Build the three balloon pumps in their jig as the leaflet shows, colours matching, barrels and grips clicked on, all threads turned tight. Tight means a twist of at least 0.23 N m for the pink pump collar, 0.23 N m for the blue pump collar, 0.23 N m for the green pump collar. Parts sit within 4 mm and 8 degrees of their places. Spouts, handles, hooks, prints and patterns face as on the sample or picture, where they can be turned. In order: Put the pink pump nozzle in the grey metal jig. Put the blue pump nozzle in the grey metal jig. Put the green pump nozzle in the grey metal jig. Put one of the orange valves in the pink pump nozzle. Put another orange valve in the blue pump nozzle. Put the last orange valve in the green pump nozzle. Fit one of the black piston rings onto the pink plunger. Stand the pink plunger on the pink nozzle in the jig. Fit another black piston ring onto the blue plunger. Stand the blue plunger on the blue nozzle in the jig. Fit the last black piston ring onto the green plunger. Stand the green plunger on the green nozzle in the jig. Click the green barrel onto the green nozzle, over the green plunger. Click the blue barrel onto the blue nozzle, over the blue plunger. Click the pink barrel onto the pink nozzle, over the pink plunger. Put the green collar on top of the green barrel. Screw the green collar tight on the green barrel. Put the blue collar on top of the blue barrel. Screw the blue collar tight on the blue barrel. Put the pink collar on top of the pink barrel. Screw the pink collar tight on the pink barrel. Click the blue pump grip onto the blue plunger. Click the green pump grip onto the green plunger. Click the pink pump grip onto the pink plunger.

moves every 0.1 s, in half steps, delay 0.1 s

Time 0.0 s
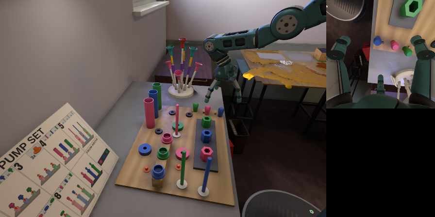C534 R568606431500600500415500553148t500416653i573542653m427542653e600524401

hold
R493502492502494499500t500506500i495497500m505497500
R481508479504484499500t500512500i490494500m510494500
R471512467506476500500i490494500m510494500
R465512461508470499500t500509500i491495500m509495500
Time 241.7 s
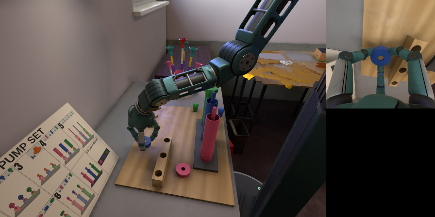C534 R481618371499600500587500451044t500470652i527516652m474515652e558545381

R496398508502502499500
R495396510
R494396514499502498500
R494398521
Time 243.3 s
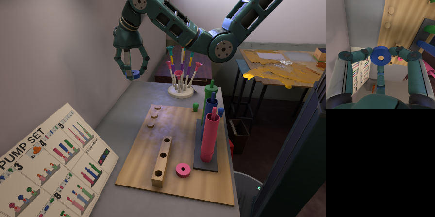C534 R473562397500600501586500449044t500470652i527516652m474515652e545537390

hold
B494500500
B485500500
B473500500
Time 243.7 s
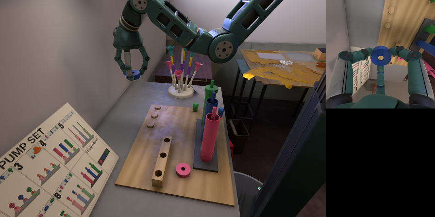C534 R473562397500600501586500449044t500470652i527516652m474515652e545537390

B463500500
B454500500
B447500500
B440500499
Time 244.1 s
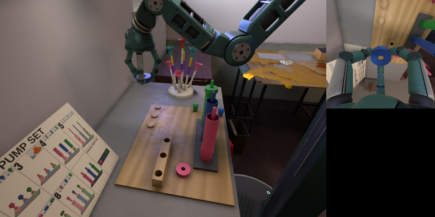C534 R486562389500600501586500449044t500470652i527516652m474515652e558537382

B436500499
B434500499
B434500500
B435500500
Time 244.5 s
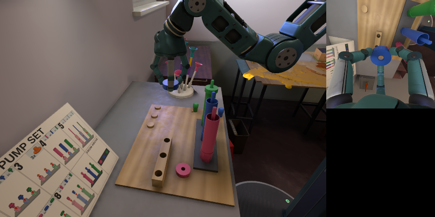C534 R509562375500600501586500449044t500470652i527516652m474515652e581537367

B439500500
B444500500
B451500500
B459500500
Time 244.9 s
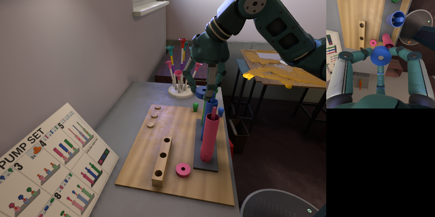C534 R533561360500600501586501449044t500470652i527516652m474515652e604538353

B468500499
B479500499
B490500500
hold
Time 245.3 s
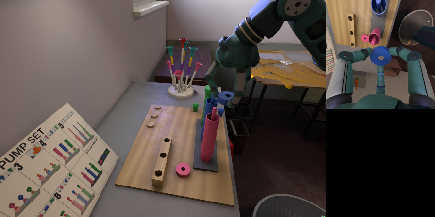C534 R545561352500600501586501449044t500470652i527516652m474515652e616538346

hold
hold
hold
hold
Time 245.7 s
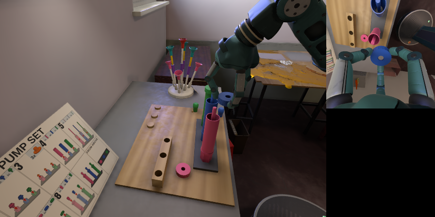C534 R544562353500600501586500449044t500470652i527516652m474515652e617538345

hold
hold
hold
R497502518
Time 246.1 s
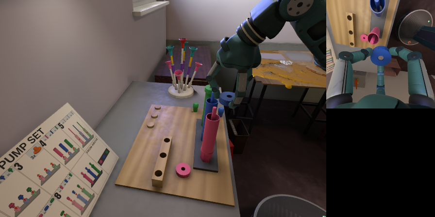C534 R545561352500600501586500449044t500470652i527516652m474515652e617537345

R498500534
R499498557500502500500
R499500578
R498504593498504501500
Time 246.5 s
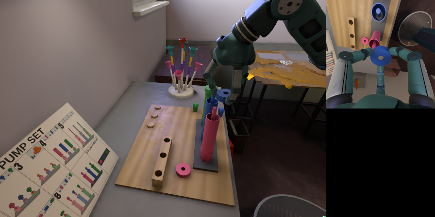C534 R544562359500600501586500449044t500470652i527516652m474515652e616537349

R497508597
R497512583500502500500
R498516559
R499518530
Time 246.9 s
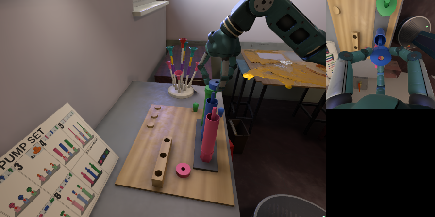C534 R543563379500600500585499447044t500470652i527516652m474515652e616536358

R501518508501502502500
R501514502
hold
hold
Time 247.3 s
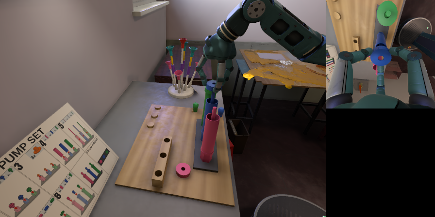C534 R543567383500600500584500446044t500470652i527516652m474515652e617536359

R500500500
Ri476488489m525485487
hold
R501500497
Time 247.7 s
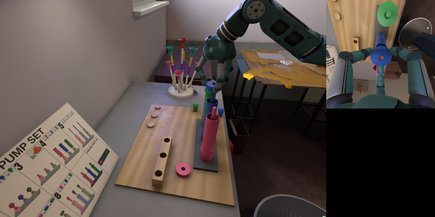C534 R543567383500600500584500446044t500470652i527516652m474515652e617536359

R500506494
R501514489501500502500
R499522492i476488489
R501524496i476488489
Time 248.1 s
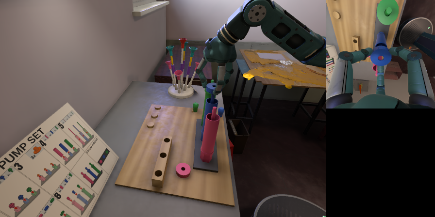C534 R543570381499600500584501446044t500470652i527516652m474515652e618538358

R502522499i476488489
R500520500i476488489
R500516500i476488489
R500512500i476488489
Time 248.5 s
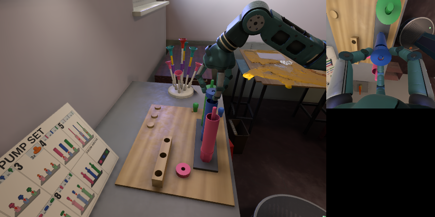C534 R543574381499600500584501446044t500470652i527516652m474515652e619538358

Ri476488489
Ri476488489
Ri476488489
Ri476488489
R500502500500496500500t500517493i478489490m522486489
R500508500500486500500t500515494i481491492m519488491
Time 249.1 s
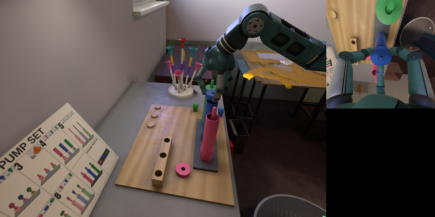C534 R543575381499600500584501446044t500470652i527516652m474515652e620539358

R500516500498476501500t500513496i483492494m517489493
R501520502498482501500t500512496i485493495m515490494
R501520502t500511496i486494495m514491494
R500516500t500510497i487494496m513491495
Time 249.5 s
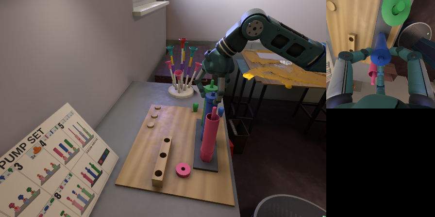C534 R543579381499600499590501457045t500470652i527516652m474515652e621540359

R500512500500502500500i488495496m513491495
R502508499502512499500i488495496m512492495
R502504499501528497500t500509497i488495496m512492495
R502504499501560497500i488495496m512492495
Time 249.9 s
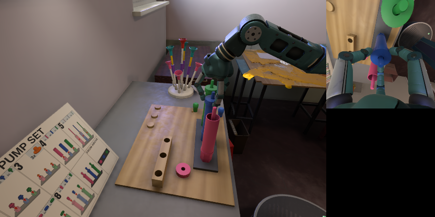C534 R543581381499600500589501454045t500469652i527516652m473515652e622540358

R500504500499590498500i489495496m512492495
R500502500500604500500i489496497m511492496
R500502500500606500500i489496497m511492496
R500502500499608498500i489496497m511492496
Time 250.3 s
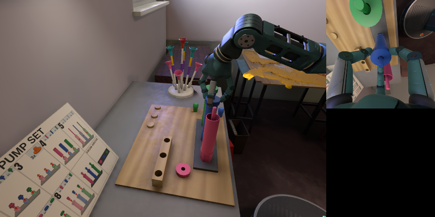C534 R543581381499600500540500408045t500469652i527516652m473515652e614535355

R500502500499606498500i489496496m511492495
R500502500501606497500i489496496m511492495
R500502500500604500500i489496496m511492495
R498502501500592500500i489496497m511492496
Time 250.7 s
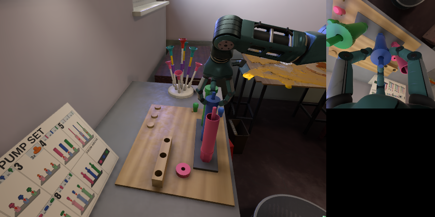C534 R543581381500600500471500404045t500469652i527516652m473515652e604525356

R498502501500580500500i489496497m511492496
R500502500500568500500i489496497m511492496
R502500499500540500500i489496497m511492496
Ri489496497m511492496
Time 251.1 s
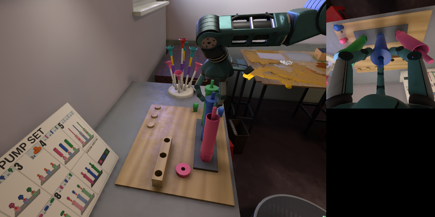C534 R543581381500600501419500442046t500469652i528516652m473515652e592508360

Ri489496497m511492496
Ri489496497m511492496
Rt500506498i492497498m508494497
R500500500499496498500t500502499i498499499m502498499
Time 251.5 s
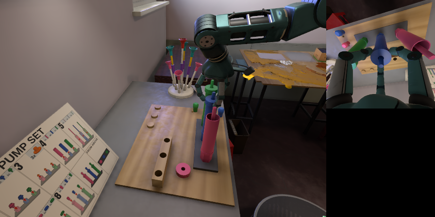C534 R543581381500600501418500443046t500469652i528516652m473515652e592508360

R500498500499494498500t500499500i501500500m499500500
R500498500500490500500t500499500i501501500m499501500
R500500500501478502500t500498500i502501500m498501500
R500500500498446501500t500498500i502501500m498501500
